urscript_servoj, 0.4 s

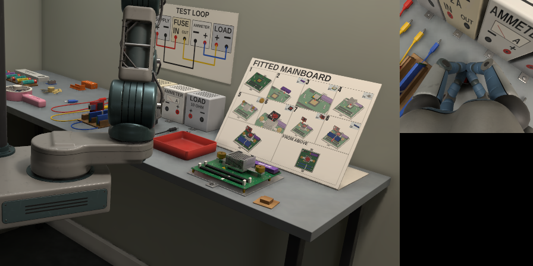R joints 12 -75 10 129 4 3 140, 453 359 35, 34 51 -79, 27 -86 -44, 6, tips 0 -13 157, 12 0 156, 0 12 156, -11 0 156. Torso joints 489. Base. Camera -235 -1089 469, 50 81 -29, 86 -50 9
servoj([0.2115, -1.3051, 0.1728, 2.2488, 0.0712, 0.0577, 2.4521])
rq_move(246)
set_thumb([0.000, -0.013, 0.157])
set_index([0.012, 0.000, 0.156])
set_middle([0.000, 0.012, 0.156])
set_ring([-0.011, 0.000, 0.156])
set_torso([0.489])
set_base([0.000, 0.000, 0.0000])

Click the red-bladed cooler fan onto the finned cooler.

servoj([0.1480, -1.2151, 0.1320, 2.0586, 0.0528, 0.4694, 2.2648])
rq_move(164)
set_thumb([0.000, -0.041, 0.157])
set_index([0.041, 0.000, 0.157])
set_middle([0.000, 0.041, 0.157])
set_ring([-0.041, 0.000, 0.157])
set_base([0.000, 0.000, 0.0002])
